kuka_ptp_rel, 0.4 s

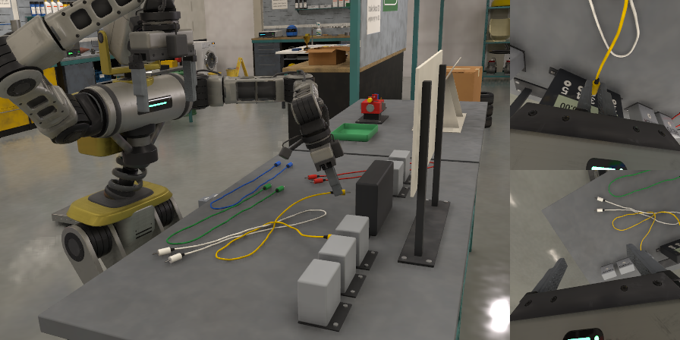R joints 129 46 -91 90 119 -116 51, 397 -236 353, 0 0 -100, 0 100 0, 110. L joints 90 35 -92 95 69 -88 89, 528 174 80, 30 17 -94, -48 88 0, 12. Torso joints 386. Base. Camera 1069 -899 491, -57 77 -29, 81 58 -4

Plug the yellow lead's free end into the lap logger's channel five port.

R: PTP_REL {A1 -0.45, A2 0.53, A3 -0.17, A4 1.09, A5 -0.22, A6 0.70, A7 0.28}
L: PTP_REL {A1 -2.69, A2 -5.24, A3 -0.78, A4 -4.60, A5 -1.84, A6 6.59, A7 -11.48}
L: GRIP(0.2)
SET_torso({t1 5.8})
